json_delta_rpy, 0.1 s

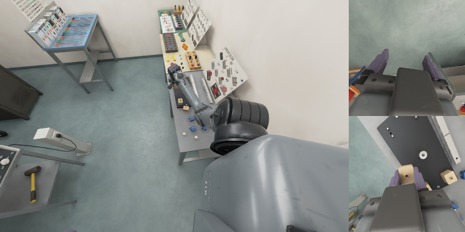R 314 -757 967, -1 -34 -94, -100 4 0, 35. L 580 273 968, 0 0 -100, 0 -100 0, 94. Base. Head -77 60. Camera 175 -65 1674, 11 -49 -87, -98 -22 0

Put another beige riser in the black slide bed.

{"right": {"grip": 0.00}, "base": {"forward": 5.9, "left": -14.5, "turn_left": 0.0}}
